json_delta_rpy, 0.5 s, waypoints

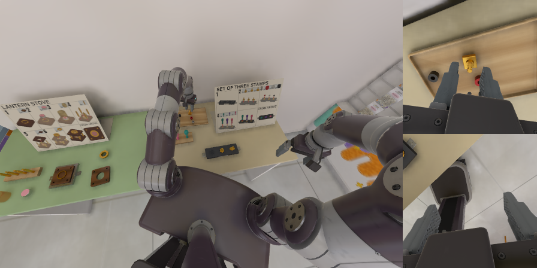R 303 -255 276, 1 0 -100, 0 -100 0, 94. L 567 307 60, 1 0 -100, 0 -100 0, 32. Base. Camera 6 22 782, 47 17 -87, 33 -94 0

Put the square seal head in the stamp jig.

{"right": {"position": {"x": 0.3, "y": 0.3, "z": 0.0}}, "left": {"position": {"x": 0.9, "y": 0.2, "z": -11.3}, "rotation": {"roll": 0.1, "pitch": -0.4, "yaw": -0.3}, "grip": 0.23}}
